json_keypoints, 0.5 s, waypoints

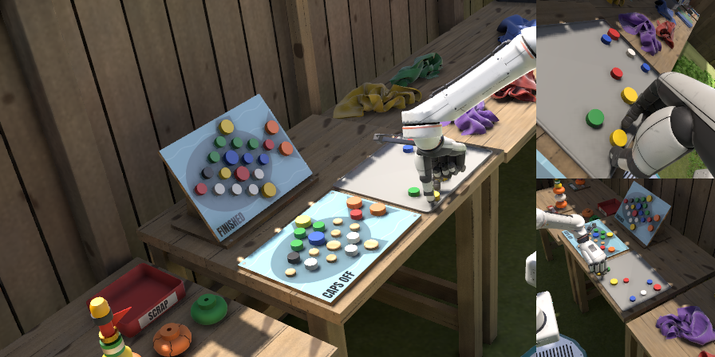R 468 167 850, 0 -1 -100, 45 -89 1, 21, tips 21 37 176, 21 96 178, 9 61 105, -14 58 93, -31 56 84. Base. Camera -575 1289 1764, 75 -46 -47, -58 -80 -16
{"arm": {"points": [468.7, 167.9, 969.9, 459.4, 185.1, 849.8, 477.5, 148.8, 850.0], "thumb": [21.0, 37.0, 176.0], "index": [21.1, 96.3, 177.9], "middle": [9.3, 61.4, 104.8], "ring": [-14.2, 57.6, 93.4], "little": [-30.6, 55.8, 84.3]}, "base": [0.0, 0.0, 0.000]}

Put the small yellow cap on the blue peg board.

{"arm": {"points": [468.7, 168.0, 962.9, 462.4, 179.8, 842.8, 474.9, 154.6, 843.0], "thumb": [21.8, 46.5, 174.4], "index": [22.1, 85.7, 175.2], "middle": [9.2, 61.4, 100.3], "ring": [-14.2, 57.6, 89.4], "little": [-29.6, 55.8, 80.3]}, "base": [0.1, -0.1, 0.000]}
